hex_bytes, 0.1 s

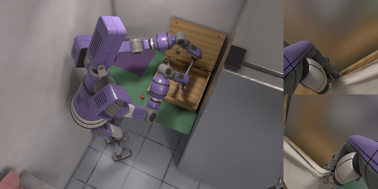R 249 1457 877, 15 98 9, 98 -14 -16, 0, tips 15 37 126, 24 51 126, 5 51 127, -10 43 56. L 341 1458 1066, 13 99 8, -94 10 31, 0, tips 15 -40 123, 24 -51 125, 7 -52 124, -10 -43 56. Base. Camera 1687, -2 88 48, 100 2 0

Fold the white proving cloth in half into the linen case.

800800800800800800FFF800800800800800800800800800800800800800800800800800800FF6800800800800800800800800800800800800800800800
